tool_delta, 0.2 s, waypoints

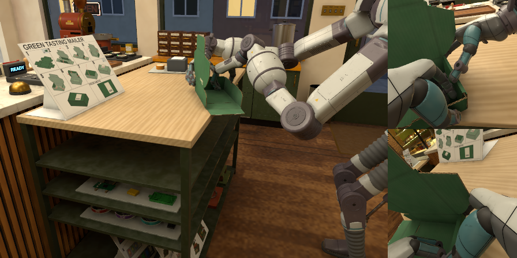R 58 311 1407, 37 53 -76, -93 25 -28, 102, tips 23 -4 153, 30 119 155, 6 120 154. L 150 347 1398, 2 93 37, 100 -5 6, 26, tips 22 -33 154, 29 -80 154, 6 -79 155. Base. Camera 1240, 0 39 92, 100 -1 0

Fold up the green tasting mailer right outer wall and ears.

R499500501500500500496t495501500i500500500m500496501 L503494495484500490497t500498500i500500500 B500500500
